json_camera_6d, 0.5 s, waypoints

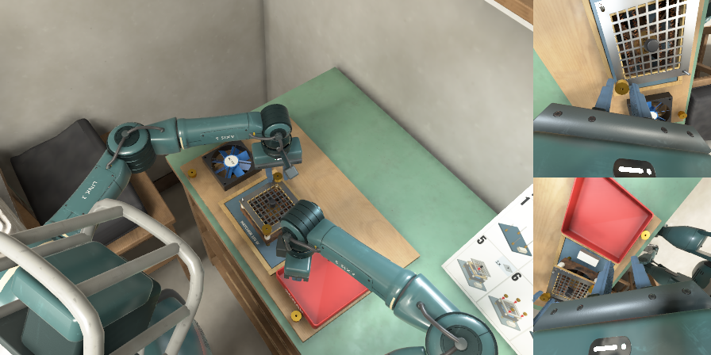R 67 189 945, 2 54 84, -17 83 -53, 32. L 28 -5 1125, 4 54 84, -99 14 -4, 29. Base. Camera 1854, -3 -54 -84
{"right": {"position": [0.067, 0.189, 0.945], "rotation": [0.986, 0.128, -0.110, -0.167, 0.833, -0.528], "gripper": 0.032}, "left": {"position": [0.028, -0.005, 1.125], "rotation": [0.142, 0.830, -0.540, -0.989, 0.141, -0.043], "gripper": 0.029}, "base": [0.000, 0.000, 0.000]}

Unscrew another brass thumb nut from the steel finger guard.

{"right": {"position": [0.067, 0.189, 0.945], "rotation": [0.986, 0.128, -0.110, -0.167, 0.833, -0.528], "gripper": 0.032}, "left": {"position": [0.028, -0.004, 1.125], "rotation": [-0.806, 0.513, -0.295, -0.591, -0.669, 0.451], "gripper": 0.029}, "base": [0.000, 0.000, 0.000]}
